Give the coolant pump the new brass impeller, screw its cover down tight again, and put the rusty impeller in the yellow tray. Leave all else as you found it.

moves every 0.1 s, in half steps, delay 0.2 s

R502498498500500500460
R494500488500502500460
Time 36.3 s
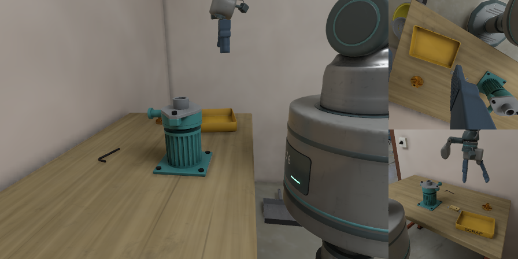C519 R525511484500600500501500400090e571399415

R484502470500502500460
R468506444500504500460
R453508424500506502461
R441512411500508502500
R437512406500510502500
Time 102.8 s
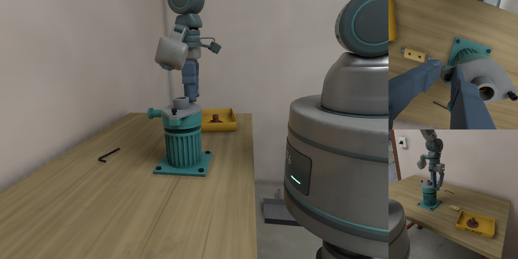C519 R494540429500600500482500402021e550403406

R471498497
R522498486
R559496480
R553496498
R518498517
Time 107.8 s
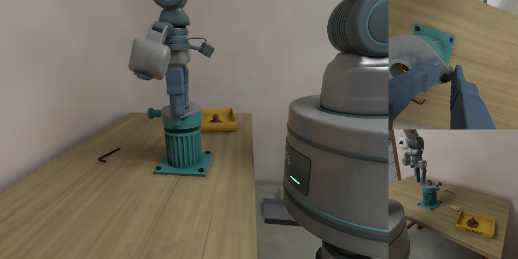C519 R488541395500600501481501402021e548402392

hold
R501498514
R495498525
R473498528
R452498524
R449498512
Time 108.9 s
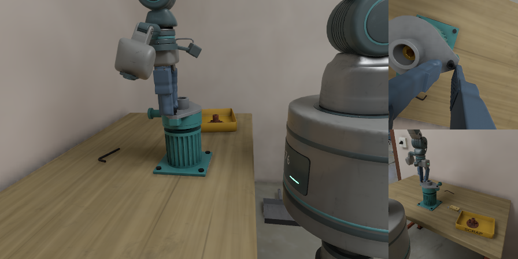C519 R486541396500600500481500402021e547403393

R472500524
R448500524
R449500512
R473498497
R524498485
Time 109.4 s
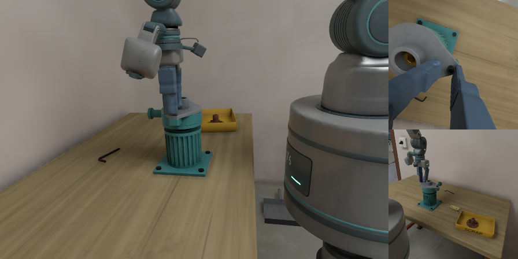C519 R481541398500600500482500402021e544405394

R560496482
R553496500
R516498519
R472500526
R448502524
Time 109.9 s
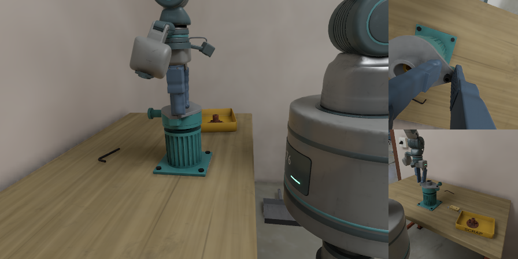C519 R488540397500600500482500402021e548402393

R448500514
R473498497
R524498485
R559498480
R553498500
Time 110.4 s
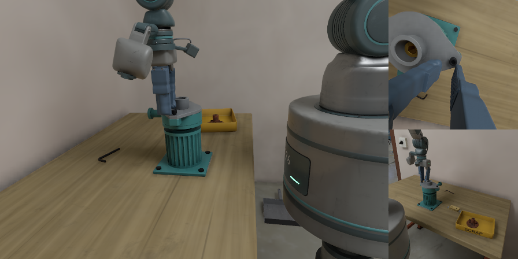C519 R482541397500600500481500402021e544404393

R518498519
R472500526
R450500524
R445500512
R473498497
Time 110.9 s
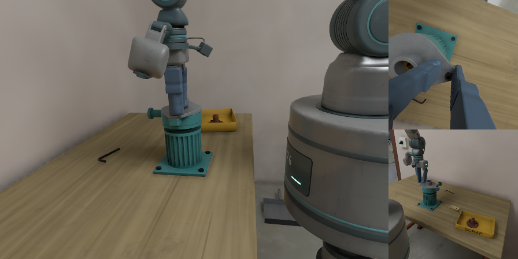C519 R484541397500600500482500402021e545404393

R522496486
R560496482
R553498500
R518500519
R472500526
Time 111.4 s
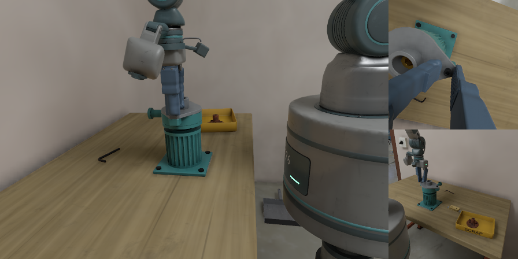C519 R488541396500600501481501402021e548402392

R450500524
R446500514
R471498497
R522496486
R559496480
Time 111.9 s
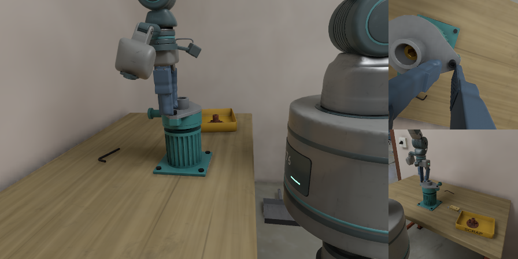C519 R480541398500600500481500402021e543405393

R553498500
R518500519
R472500526
R450500524
R446500514
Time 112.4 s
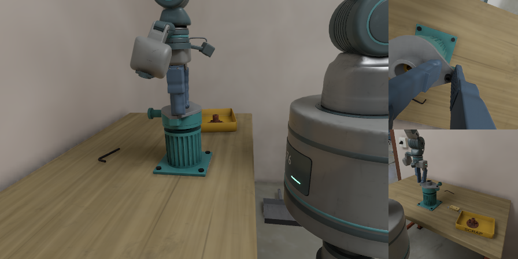C519 R487541397500600500482500402021e547403393

R471498497
R522496486
R560496482
R553498500
R518500519
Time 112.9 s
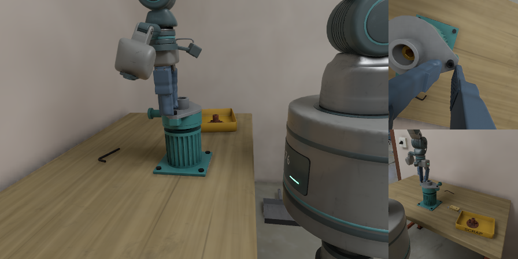C519 R485541396500600500481500402021e547403392

R472500526
R450500524500498500500
R447500510500486502500
R466498494500472502500
R514498488502464500500
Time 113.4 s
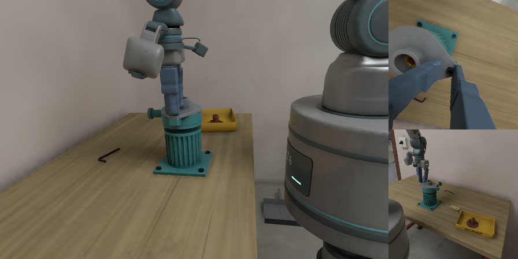C519 R483541397500600500485500401021e544404394

R560498492502462500500
R548496512500464502500
R509496528500470500500
R475500526500496500500
R469500520500522500500
